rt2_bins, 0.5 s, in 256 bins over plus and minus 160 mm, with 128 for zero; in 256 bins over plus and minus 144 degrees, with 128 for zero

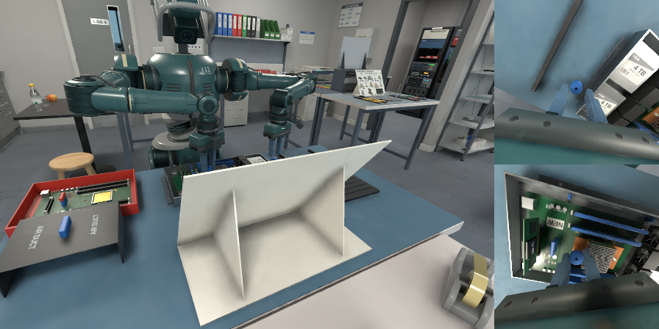R 396 -18 61, 0 0 -100, -45 89 0, 24. L 355 265 56, -1 0 -100, 34 -94 0, 33. Base. Camera 1068 -214 419, -80 40 -44, 43 90 5

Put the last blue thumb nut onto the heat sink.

0 128 128 128 128 128 75 213 128 128 128 128 128 128 180 128 128 128
